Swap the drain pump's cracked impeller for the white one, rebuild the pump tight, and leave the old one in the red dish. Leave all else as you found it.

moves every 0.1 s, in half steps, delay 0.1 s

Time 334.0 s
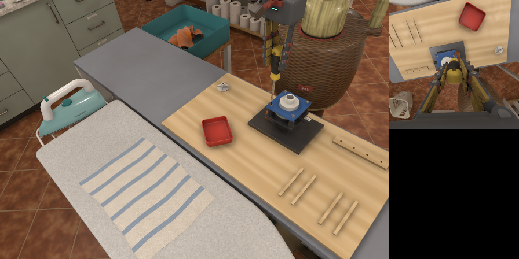C548 R543614404500600500438500579030e596509487

R502492501502592500500
R502494501502620500500
R500496500500624500500
R500496500500626502500
R500496500500626502500
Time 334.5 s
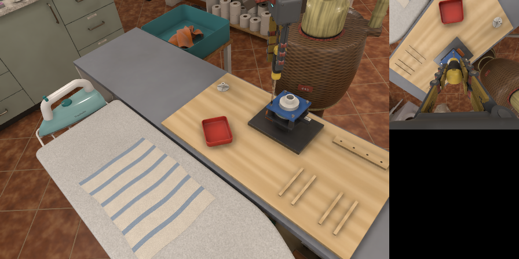C548 R543613404500600500504500600030e597508487

R500496500500626500500
R500498500500626500500
R498498500502626500500
R498496500502626500500
R498496500500626500500
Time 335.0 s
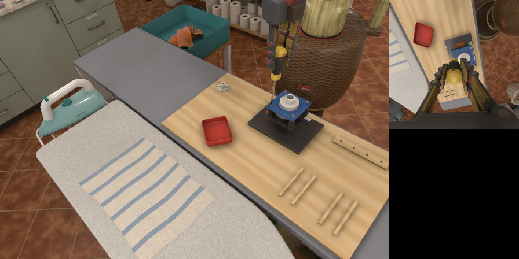C548 R543613403500600500591500542030e596508487

R499496502500626500500
R497496505500626500500
R497496503502626500500
R497498503502626500500
R499498502502626501500
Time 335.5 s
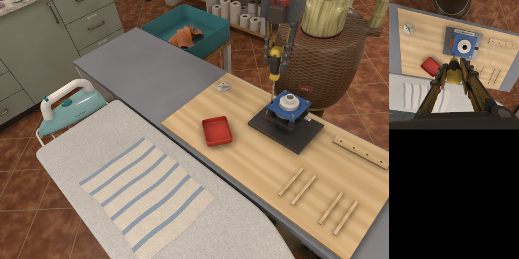C548 R543613403500600500579500439030e596509487

R499498504500626502500
R499496506500626502500
R499496506500626500500
R499496506500626500500
R501496504500626500500
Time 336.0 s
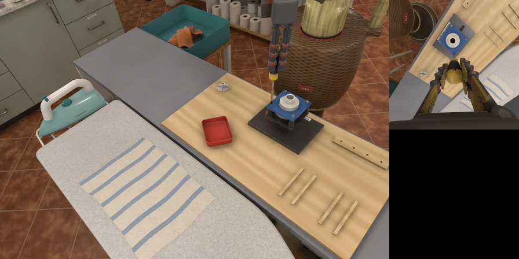C548 R542613403500600500493500400030e596509487

R501498504500618500500
R501502504500576500500
R501506504500532500500
hold
hold
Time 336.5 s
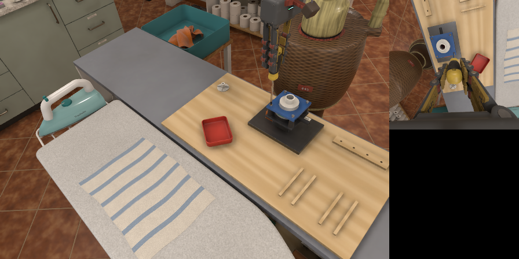C548 R542614404499600500418500442030e596509487

R500502502500452498500
R500502500500402498500
R500502500500374498500
R502502500500372500500
R502502501500372498500
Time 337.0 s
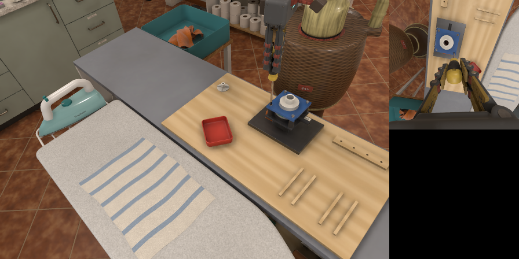C548 R542614403500600500458500409030e596509486

R502502501500372498500
R502502501500372498500
R502502501500372498500
R503502503500372498500
R503502503500372498500
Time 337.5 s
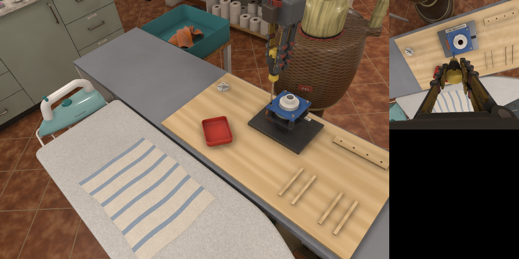C548 R542614403499600500561500420030e596509486

R505502503500372500500
R505502503500372500500
R503502505500372500500
R503502505500372498500
R501502506500372498500
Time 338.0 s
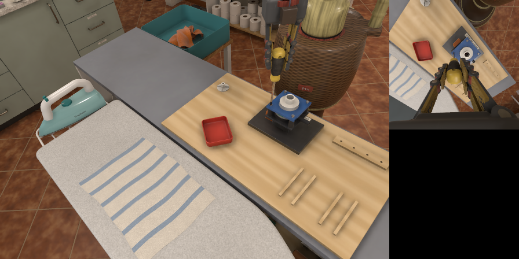C548 R543614403499600500599501517030e596509487

R501502506500372500500
R501502506500372500500
R501502506500372500500
R501502506500372500500
R499502506500370500500
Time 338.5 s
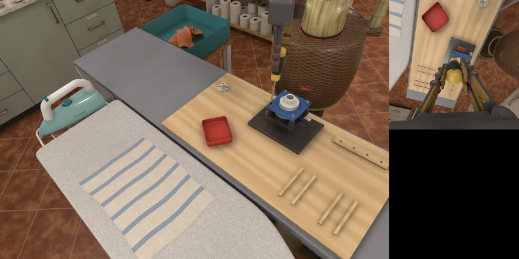C548 R543614403500600500541500591030e596509487

R499502506500370498500
R499502506500380498500
R499496506500420500500
R501492504500474500500
R501492504500540500500
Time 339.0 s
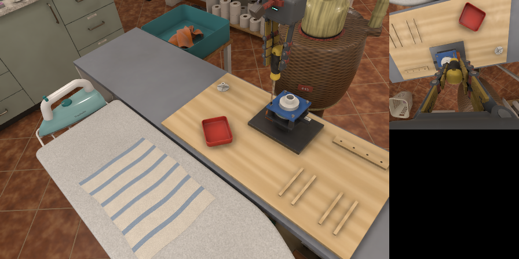C548 R543614404500600500441500581030e596509487

R502492501500592500500
R502496501500620500500
R502496500502626500500
R500496500502626500500
R500496500502626500500
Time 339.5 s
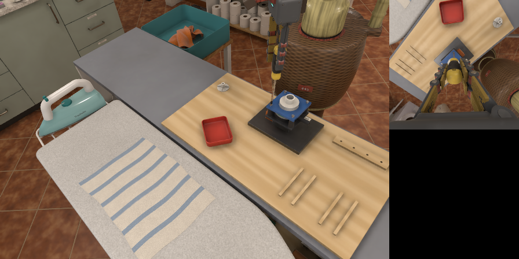C548 R543613404500600500505500600030e597508487

R498496500500626502500
R498496500500626502500
R498496500500626502500
R498498500500626500500
R498498500500626500500
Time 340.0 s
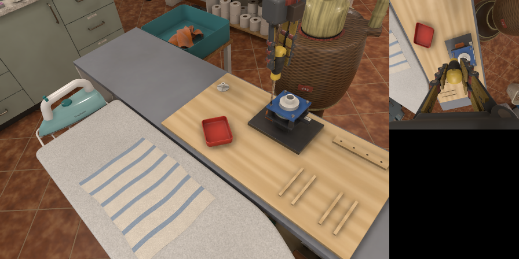C548 R543613403500600500586500552030e597508487

R499496502500626500500
R499496502502626500500
R497496503500626500500
R497498503500626500500
R497498505500626500500
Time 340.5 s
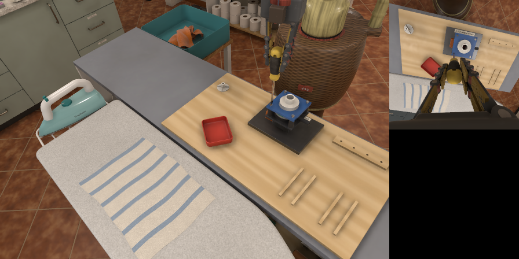C548 R542613403500600500579500439030e596509486

R499496506502626500500
R499496506502626500500
R499496504500624502500
R499498504500626502500
R501496506500626502500
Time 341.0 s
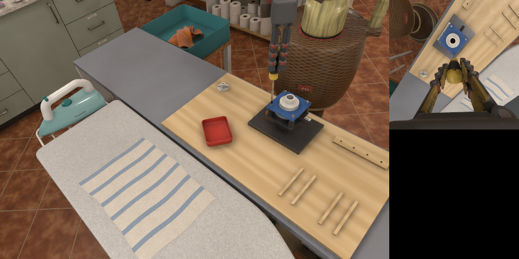C548 R542613403500600500483500402030e596509487

R501498506500618500500
R501500504500578500500
R500506502
hold
R501502504
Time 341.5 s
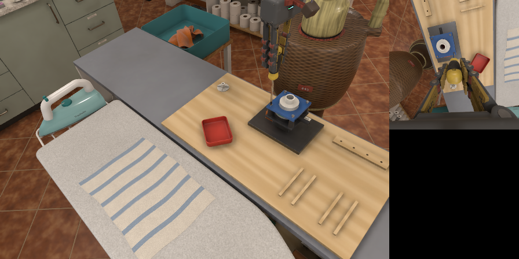C548 R542614404499600500418500443030e596509487

R501502504
hold
hold
R500502502500452498500
R500502502500402498500
R500502500500374498500
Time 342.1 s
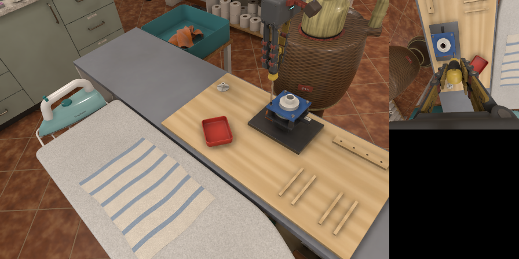C548 R542614404500600500431500428030e596509487

R502502501500372500500
R502502501500372500500
R502502501500372498500
R502502501500372498500
R502502501500372498500
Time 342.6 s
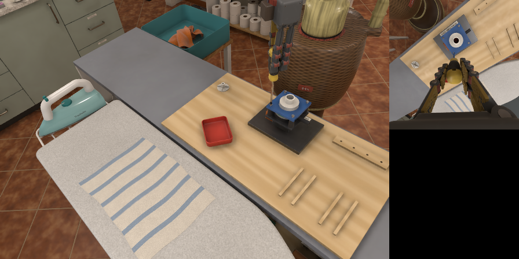C548 R542613403499600500521500402030e596509486

R505502503500372500500
R505502503500372500500
R503502503500372500500
R503502503501372498500
R503502505501372498500
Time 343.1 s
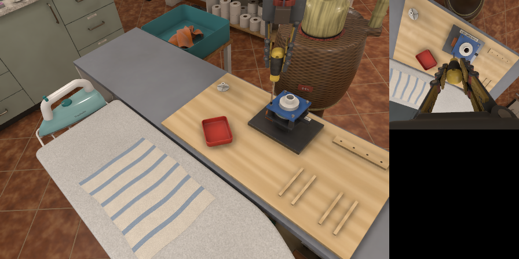C548 R543613403499600499596501474030e596509487

R503502505500372498500
R502502508500372500500
R502502508500372500500
R501502506500372500500
R501502506500372500500
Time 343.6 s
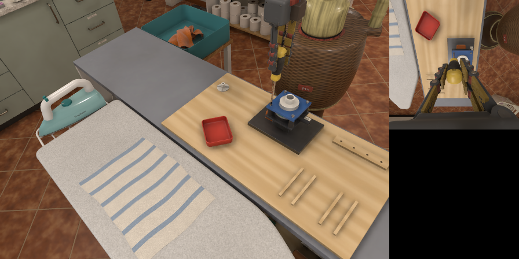C548 R543613403500600500560500580030e596509487

R499502506500372500500
R499502506500372500500
R499502506500372500500
R499502506500380500500
R499496504500420500500
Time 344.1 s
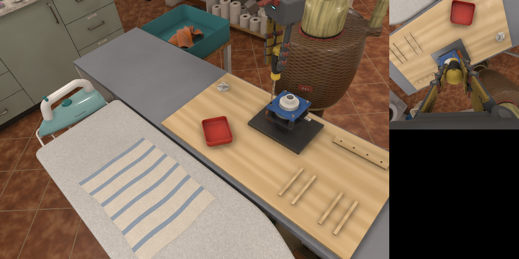C548 R543613404500600500467500594030e596509487

R499492504500472498500
R501492504500540500500
R503494503500592500500
R502494501500620500500
R502496500502624500500
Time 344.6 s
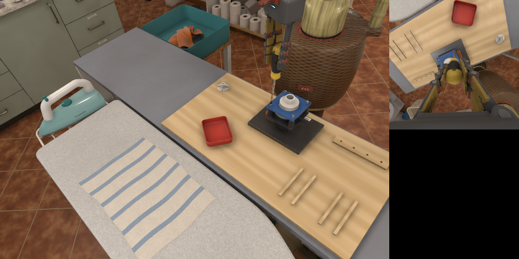C548 R543613404500600500473500596030e597508487

R500496498502626500500
R500498498502626501500
R500496500500626502500
R500496502500626502500
R499496502500626500500
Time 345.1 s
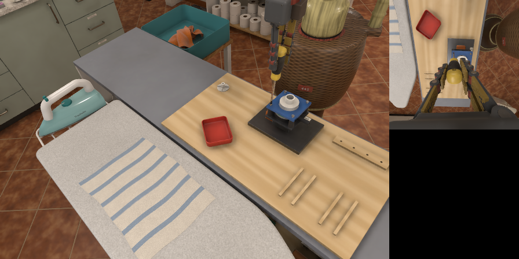C548 R543613403500600500565500576030e597508487

R498496500500626500500
R496498501502626500500
R498498500502626500500
R497496503500626500500
R499496504500626500500
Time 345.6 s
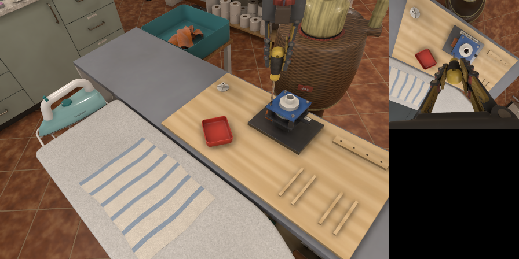C548 R543613403500600500598500478030e596509486

R497496505500626500500
R499496504502626500500
R497498505502626500500
R499498504500626502500
R499498504500626502500
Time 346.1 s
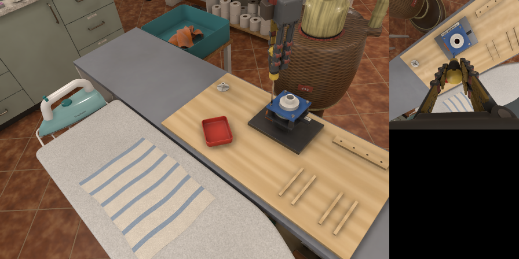C548 R542613403500600501515500401030e596509486

R501496506500626502500
R501496506500626500500
R501496506500618500500
R501502504500576500500
R500506502500532500500
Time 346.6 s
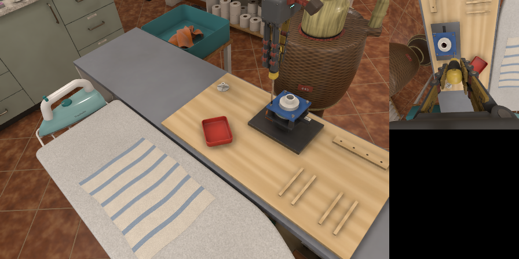C548 R542613404500600500427500432030e596508487

R500506502
hold
hold
R500502502500450498500
R500502502500402498500
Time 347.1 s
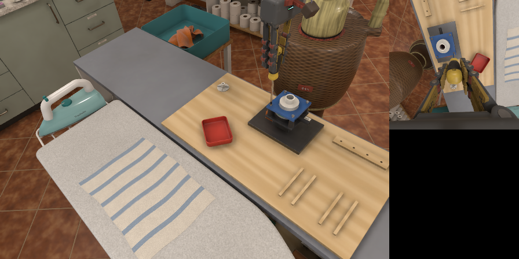C548 R542613404500600500419500442030e596509487

R500502500500376498500
R502502500500374500500
R502502501500372500500
R502502501500370498500
R502502501500372498500
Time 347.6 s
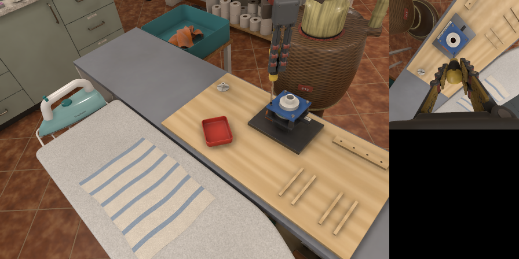C548 R542613403499600500510500401030e596509486

R502502501500372498500
R503502503500372498500
R503502503500372498500
R503502503500372500500
R503502503500372500500
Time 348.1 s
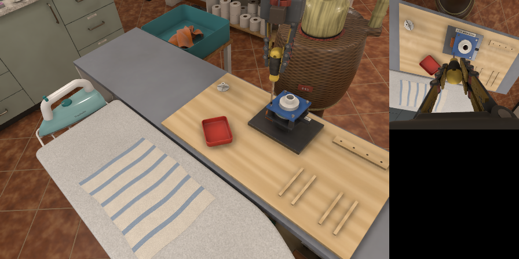C548 R542613403500600499588500453030e596509486

R503502505500372500500
R503502505500372500500
R503502505500372500500
R501502506500372498500
R501502506500370498500
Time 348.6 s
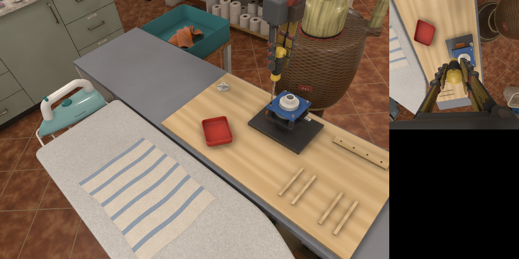C548 R543613403500600500576500565030e596509487

R500502508500370500500
R499502506500372500500
R499502506500372500500
R499502506500372500500
R499500506500380500500
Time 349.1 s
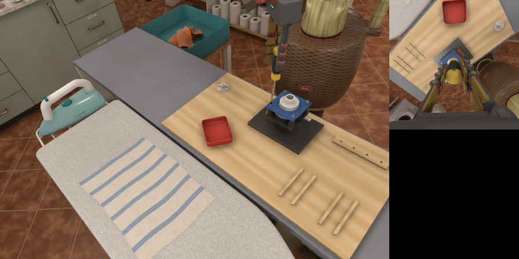C548 R543613404500600500476500597030e596509487

R499496506500420500500
R499492504500472500500
R500490502500540500500
R500492502500592500500
R502496501500620500500
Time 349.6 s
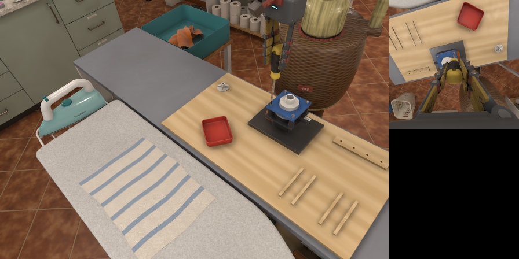C548 R543613404500600500445500583030e597508487

R500496502500626500500
R500496500502626500500
R500496500502626500500
R500498498502626500500
R500496500500626502500
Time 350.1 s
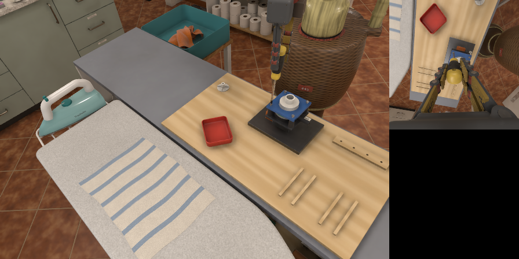C548 R543613403501600500556499583030e596508487

R498496500500626502500
R499496502500626502500
R498496500500626500500
R498496500500626500500
R497496503500626500500
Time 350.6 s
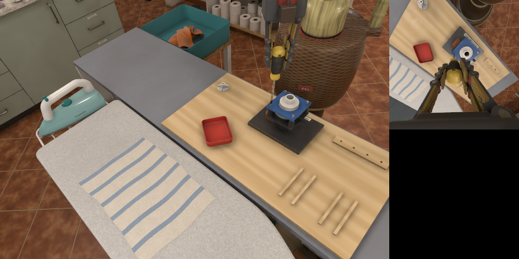C548 R543612403500600500599500489030e596508487

R497498505502626500500
R497498505500626500500
R499496502500626500500
R499496504500626500500
R499496504500626500500
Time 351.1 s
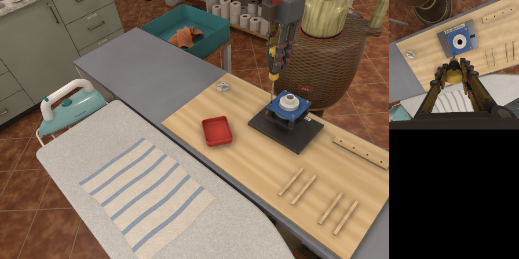C548 R542613403500600500536500407030e596509487

R499498506500626500500
R499496506502626500500
R501496506502626500500
R501496504500618502500
R501502504500578502500
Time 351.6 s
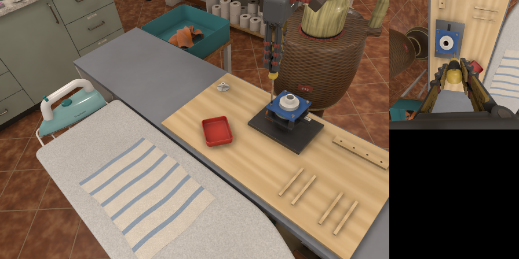C548 R542613404500600501434501425030e596509487

R501506504
hold
hold
R500502502500460500500
R500502500500418498500
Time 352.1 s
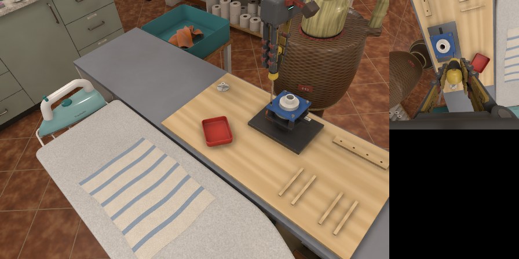C548 R542613404500600500418500442030e596509487

R500502500500394498500
R500502500500392498500
R502502501500390500500
R502502501500390500500
R502502501500390498500
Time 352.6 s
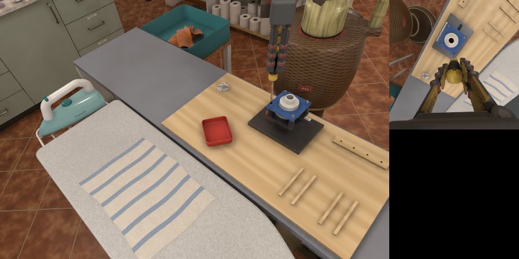C548 R542613403499600500495500400030e596509486

R502502501500398498500
R500502502500432498500
hold
R501502504
hold
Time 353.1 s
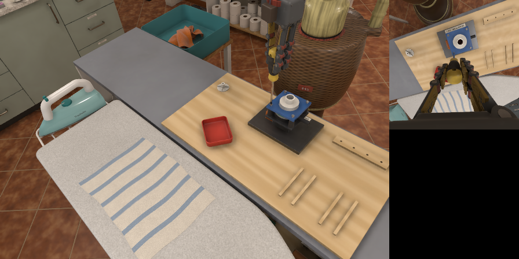C548 R542613403500600500549500413030e596509486

hold
R501498504
R500492502
R500488502
R501484504
R491478513500506500500
R477472524500518500500
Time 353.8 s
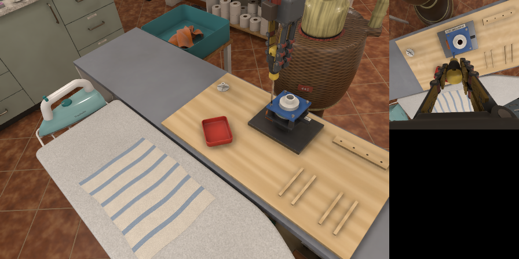C548 R542612403500600500550500413030e596509487

R450468547500536500500
R424470568502554500500
R405476584500568502500
R396486591503576505500
R397504593505580513500
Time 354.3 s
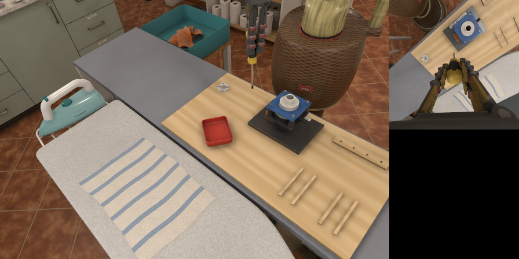C548 R526606417500600500510500401030e594507491

R401526592509582520500
R407552586511582528500
R418572577514578534500
R439596554521562536500
R460612530525546537507
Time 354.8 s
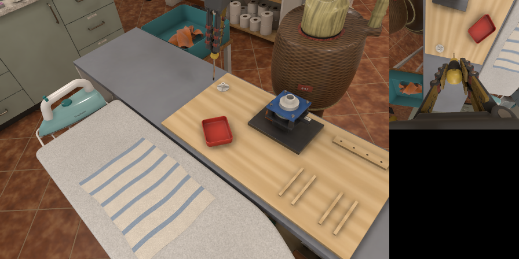C548 R502617438484598513444502417030e588509493

R480610509524530533500
R494590499521518528500
R503566497515508519500
R511552495509502512500
R518542488503500503500
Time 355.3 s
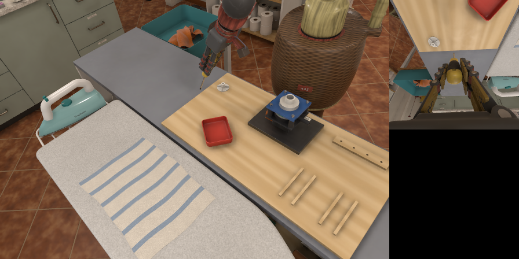C548 R498640440468588534428501430031e580518480

R524540480497500497500
R530540470489500490500
R535542467484498485500
R535552467479498480500
R532554472479500480500
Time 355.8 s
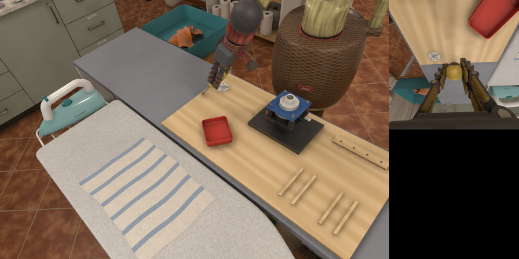C548 R505650433472592528429500430031e579521475

R529556475479500480500
R527556475479500480500
R524558480478500478500
R519560483479500480500
R514554488481500482500
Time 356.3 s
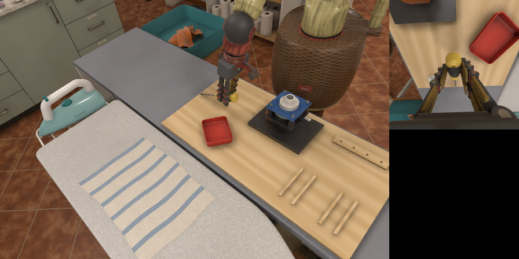C548 R511663427487598514428501430031e574525473

R509546494484500485500
R507538496485500487500
R505530497487500491500
R504518499
hold
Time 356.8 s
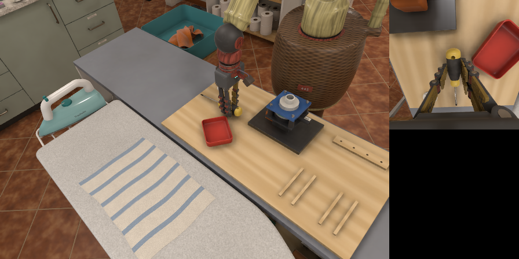C548 R513676425500600501428500430031e567529472

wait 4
R502496501
R504496501
hold
hold
hold
R502496501500500500521
hold
hold
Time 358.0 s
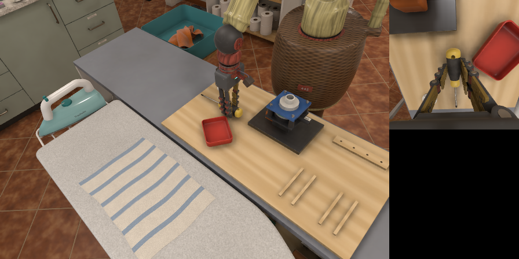C548 R513676425500600501428500430031e566530472

hold
hold
hold
hold
hold
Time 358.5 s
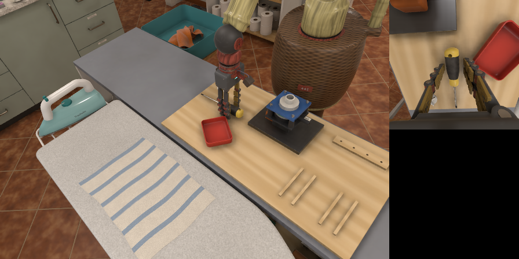C548 R513676425500600501428501430052e566530472

R502488500
R502470501
R510444498498500500522
R524420490
R546404479
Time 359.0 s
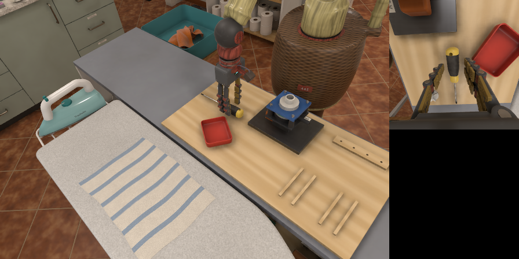C548 R514669424500600500428500430052e569527474

R568402467
R583406462
R589410458501498498500
R596422456
R603442451
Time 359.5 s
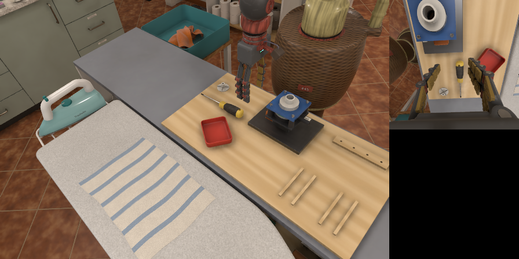C548 R529648417499600500429499430071e585516480

R609466449
R611490449
R589516458
R550542478
R515548494
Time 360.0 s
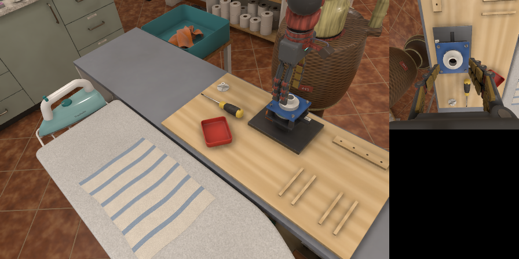C548 R556643403499600501429500430074e596513480

R500538502
R497518503498500500476
hold
R501498504500500500500
hold
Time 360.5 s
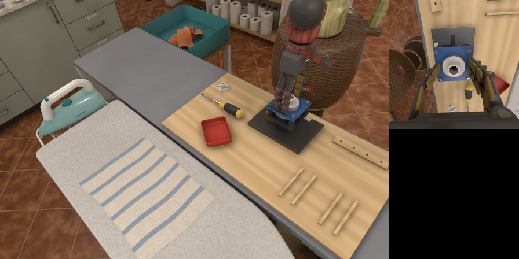C548 R557650403500600500429500430072e595515477

hold
hold
hold
hold
R501498504500500500493
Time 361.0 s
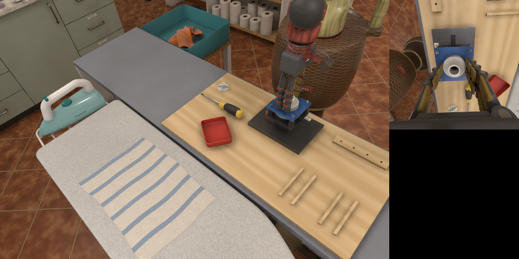C548 R557650403500600501429500430056e594516476

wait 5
R499498502
hold
hold
R499492502
R499488502
R500482502
R500482502
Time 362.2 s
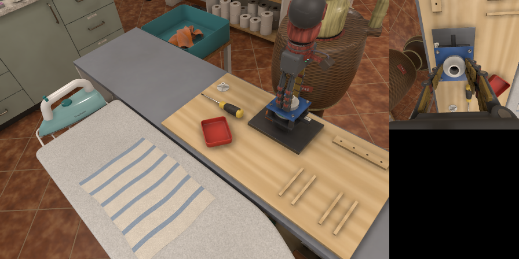C548 R557650403500600501429500430056e595515477

R500486502
R499490502
R499494502
hold
hold
